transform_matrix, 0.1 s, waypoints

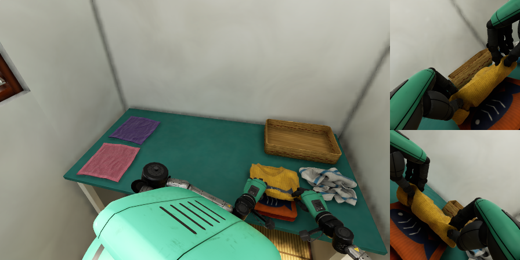R 524 -279 904, 57 23 -79, 71 34 62, 0, tips 18 42 123, 22 57 127, 5 55 127, -13 47 122, -27 49 110. L 531 -143 901, 60 -23 -77, -73 24 -64, 0, tips 20 -43 123, 20 -58 127, 1 -53 126, -12 -47 122, -27 -49 109. Base. Camera -32 -42 1651, 74 26 -62, 30 -95 -4
right matrix: -0.409 0.710 0.573 0.524 0.912 0.339 0.231 -0.279 -0.030 0.617 -0.786 0.904; gripper: 0.000; thumb: 0.018 0.042 0.123; index: 0.022 0.057 0.127; middle: 0.005 0.055 0.127; ring: -0.013 0.047 0.122; little: -0.027 0.049 0.110
left matrix: -0.329 -0.732 0.596 0.531 -0.944 0.238 -0.229 -0.143 0.026 -0.638 -0.769 0.901; gripper: 0.000; thumb: 0.020 -0.043 0.123; index: 0.020 -0.058 0.127; middle: 0.001 -0.053 0.126; ring: -0.012 -0.047 0.122; little: -0.027 -0.049 0.109
base: 0.000 0.000 0.000

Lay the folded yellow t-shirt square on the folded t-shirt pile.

right matrix: -0.413 0.736 0.537 0.514 0.911 0.341 0.232 -0.280 -0.012 0.585 -0.811 0.881; thumb: 0.021 0.080 0.100; index: 0.019 0.030 0.114; middle: 0.005 0.040 0.119; ring: -0.013 0.048 0.122; little: -0.027 0.050 0.110
left matrix: -0.327 -0.756 0.567 0.521 -0.944 0.235 -0.232 -0.143 0.043 -0.611 -0.790 0.879; thumb: 0.022 -0.078 0.101; index: 0.019 -0.029 0.114; middle: 0.005 -0.041 0.119; ring: -0.012 -0.049 0.122; little: -0.027 -0.050 0.109
base: 0.000 0.001 0.000
